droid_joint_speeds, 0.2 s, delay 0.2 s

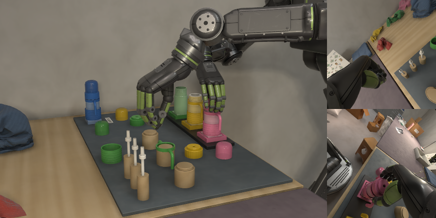R joints 25 43 -33 115 76 -81 -42, 368 -148 135, -1 -2 -100, 5 100 -2, 65, tips 15 7 124, 21 87 126, 4 87 125, -13 86 122, -28 89 109. L joints 83 30 -87 64 -113 53 -150, 680 177 216, 0 -1 -100, -98 17 0, 0, tips 15 -41 124, 22 -51 126, 4 -50 125, -12 -51 121, -28 -53 110. Torso joints 458. Base. Camera 939 912 470, -34 -90 -28, -94 35 -1

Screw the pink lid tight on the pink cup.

[0.25, -0.15, -0.19, -0.29, 0.20, -0.43, -0.72, 0.33, 0.000, 0.000, 0.000, 0.000, 0.000, 0.000, 0.000, 0.000, 0.000, 0.000, 0.000, 0.000, 0.000, 0.000, 0.000, 0.00, 0.01, 0.00, 0.03, -0.01, 0.01, 0.02, 1.00, 0.000, 0.000, 0.000, 0.000, 0.000, 0.000, 0.000, 0.000, 0.000, 0.000, 0.000, 0.000, 0.000, 0.000, 0.000, 0.000, 0.000, 0.000, 0.00]
